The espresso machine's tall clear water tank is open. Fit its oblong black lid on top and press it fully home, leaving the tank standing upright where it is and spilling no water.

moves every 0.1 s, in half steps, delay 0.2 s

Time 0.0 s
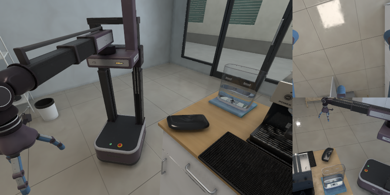C532 R410601316500600500598500483142t500418647i571541647m429541647e412540341

hold
R513500505500504500500
R534500514500510500500
R568500529500518500500
R601500541500526500500
R622500551500534500500
R633500556500538500500
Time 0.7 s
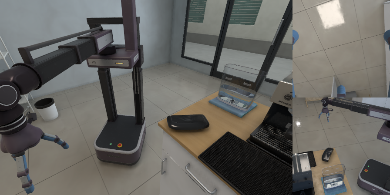C532 R416601319500600500597500476142t500418647i571541647m429541647e419540345

R635500556500538500500
R635500556500536500500
R635500556500536500500
R635500556500538498500
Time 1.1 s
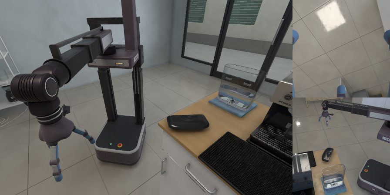C532 R438601328499600500590500457142t500418647i571541647m429541647e439540354

R635500557500538498500
R635500556500538498500
R635500556500536500500
R635500556500538500500
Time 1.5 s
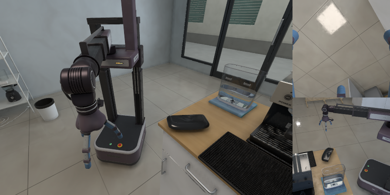C532 R460601337500600500579500439142t500418647i571541647m429541647e458540363

R633500558502538500500
R633500558502538498500
R633500556500536498500
R635500556500536498500
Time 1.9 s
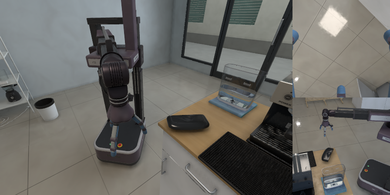C532 R482601346499600500564500423142t500418647i571541647m429541647e477540371

R635500556500538500500
R635500556500538500500
R635500556500538500500
R635500556500536498500
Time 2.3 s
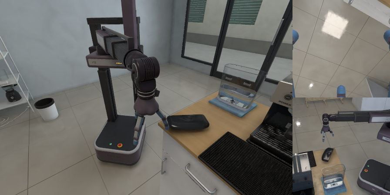C532 R504601355499600500546500411142t500418647i571541647m429541647e496540379

R635500556500538498500
R635500556500538498500
R629500554500536498500
R618500549502532500500
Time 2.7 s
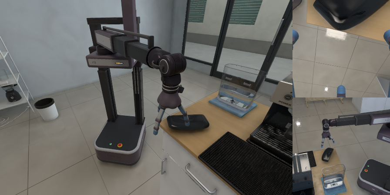C532 R526601365500600500527500404142t500418647i571541647m429541647e515540387

R599500541502526500500
R578500534502522500500
R551500523500514498500
R525500511500508498500
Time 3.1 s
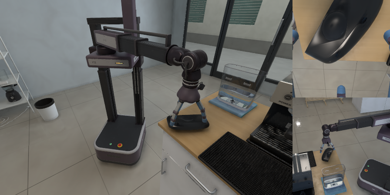C532 R545601373499600500509500400142t500418647i571541647m429541647e531540392

hold
R502500500
hold
hold
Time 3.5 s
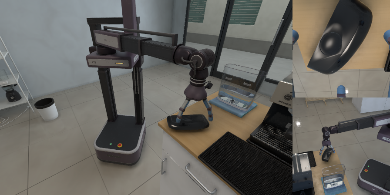C532 R550601375500600500504500400142t500418647i571541647m429541647e534540394

hold
R498500498
R494500487
R489500475500502500500
R491500473
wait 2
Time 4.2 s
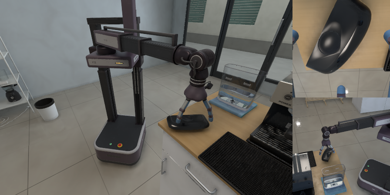C532 R549601372500600500503500400142t500418647i571541647m429541647e533540391

hold
hold
R498504500
R500518500e500518502
R500536500e500536502
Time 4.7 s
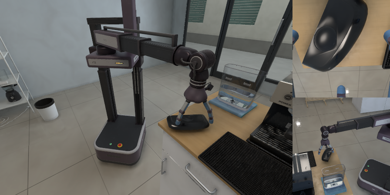C532 R549601371500600500503500400142t500418647i571541647m429541647e533540390

R500554500e502550500
R500564500e500558500
R500566500e500560500
R500556500e500558500
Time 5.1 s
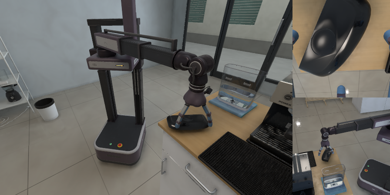C532 R549608371500600500503500400142t500418647i571541647m429541647e533547390

R500540500e500540500
hold
hold
hold
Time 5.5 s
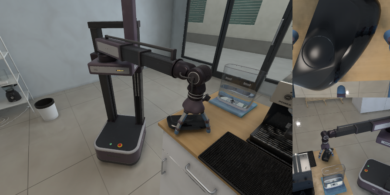C532 R549616371500600500503500400142t500418647i571541647m429541647e533554390

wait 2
Rt500505500i496498500m504498500
hold
Rt500504500i496498500m504498500
Rt500503500i497498500m503498500
Rt500503500i497498500m503498500
Rt500503500i497498500m503498500
Rt500503500i497498500m503498500
Rt500503500i497498500m503498500
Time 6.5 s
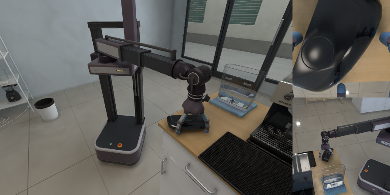C532 R549616371500600500503500400130t500427647i563536647m437536647e533554390

Rt500503500i497498500m503498500
Rt500503500i497498500m503498500
Rt500503500i497498500m503498500
Rt500503500i497498500m503498500
Rt500503500i497498500m503498500
Rt500503500i497498500m503498500
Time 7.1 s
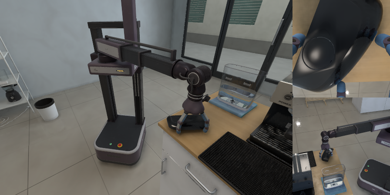C532 R549616371500600500503500400120t500431647i558533647m442533647e533554390

Rt500503500i497498500m503498500
Rt500498500i497498500m503498500
Rt500501500i498499500m502499500
Rt500507501i493496501m508496501
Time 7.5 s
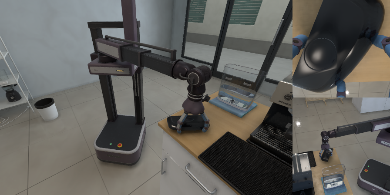C532 R549616371500600500503500400114t500433647i555532647m444532647e533554390

Rt500513501i487493501m513493501
Rt500513501i486492501m514491501
Rt500514500i486490500m514490500
hold
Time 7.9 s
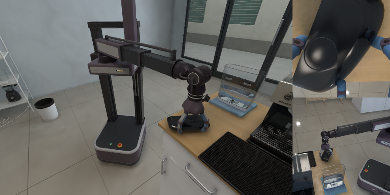C532 R549616371500600500503500400107t500435647i551531648m448532647e533554390

Rm512489499
Ri489490500
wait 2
Rm511489500
R500494500
R500484500i490489499m510488500e500486500
R500472500e500472500
R498458500e500460500
R498448500e500450500
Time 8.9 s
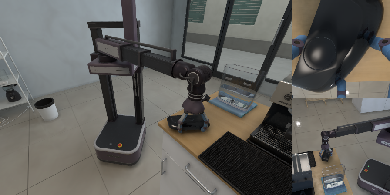C532 R549615371500600500503500400107t500434646i551530647m448530647e533552390

R498436500e500444500
R500426500i492490500m510489500e502442500
R500428500e502440500
R500428500e502442500
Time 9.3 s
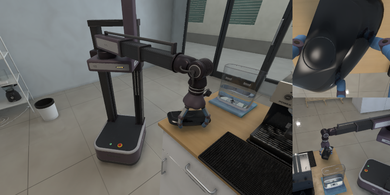C532 R549606371500600500503500400107t500434646i550529647m448530647e533544390

R500426500e500442500
R500426500e500442500
R500426500e500442500
R500428500i492489500m509489500e500442500
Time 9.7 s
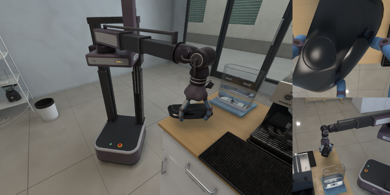C532 R549596371500600500503500400107t500434646i551529647m448530647e533534390

R500428500e500442500
R500428500e500442500
R500426500e500442500
R500428500i493490500m508488500e500442500
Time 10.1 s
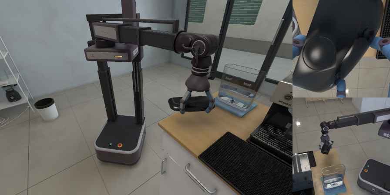C532 R549586371500600500503500400107t500434646i551529647m448530647e533524390

R500426500e500442500
R500426500e500442500
R498428500e500442500
R498428500e500442500
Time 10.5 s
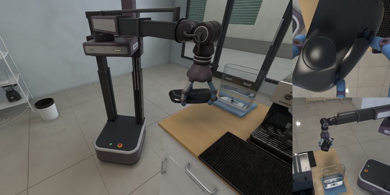C532 R549576371500600500503500400108t500433646i551529647m448529647e533514390

R498428500e500442500
R500430500e500442500
R500434500e502442500
R500444500e502444500
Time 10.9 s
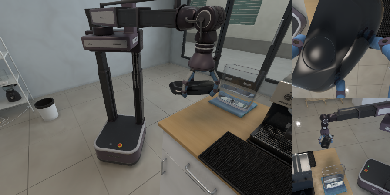C532 R549566371500600500503500400108t500433646i551529647m448529647e533504390

R500458500e502458500
R500474500e500476500
R500490500
hold
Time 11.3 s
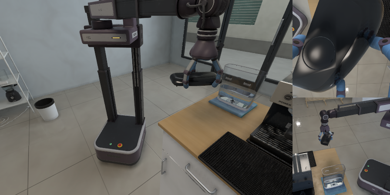C532 R549558371500600500503500400108t500433646i551529647m448529647e533496390

hold
R500500502500498500500
R511500507500492500500
R524500515500482500500
R541500526500470500500
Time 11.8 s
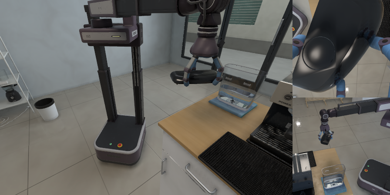C532 R549557371500600500503500400108t500433646i551529647m448529647e533496391

R556500536500458500500
R565500541500452500500
R569500545498448500500
R569500545498448500500
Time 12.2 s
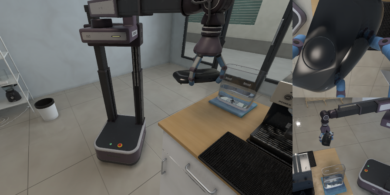C532 R556557375500600500521500402108t500433646i551529647m448529647e540496395

R569500545500448500500
R569500545500448498500
R567500543500448498500
R569500545500448498500
